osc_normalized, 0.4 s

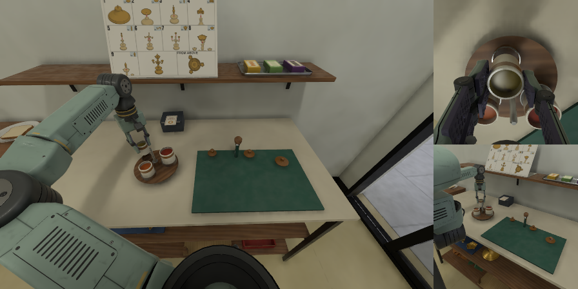R 688 343 123, 0 0 -100, 74 -67 0, 40. Base. Camera 239 5 553, 73 4 -68, 6 -100 0

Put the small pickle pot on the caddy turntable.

[-0.001, -0.004, -0.071, 0.000, 0.000, 0.000, 0.98, 0.000, 0.000, 0.000]
